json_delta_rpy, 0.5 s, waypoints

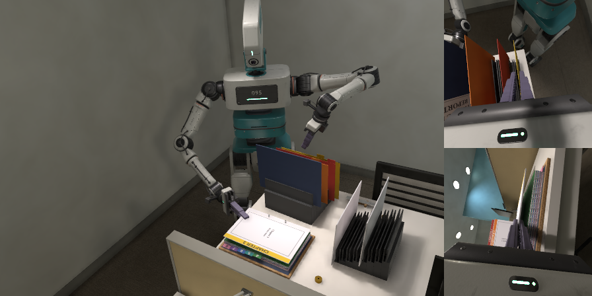R 594 -62 804, 80 60 -1, 0 -2 -100, 3. L 337 218 1015, -26 -32 -91, -84 54 5, 11. Base. Camera 1846 84 1891, -86 -14 -50, -11 99 -11

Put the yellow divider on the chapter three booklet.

{"right": {"position": {"x": 0.3, "y": 0.3, "z": 2.2}, "rotation": {"roll": -2.2, "pitch": -1.7, "yaw": 0.3}, "grip": 0.14}, "left": {"position": {"x": -10.6, "y": -9.5, "z": -54.8}, "rotation": {"roll": -0.1, "pitch": 0.0, "yaw": 0.1}}, "base": {"forward": 0.1, "left": -0.1, "turn_left": 0.0}}
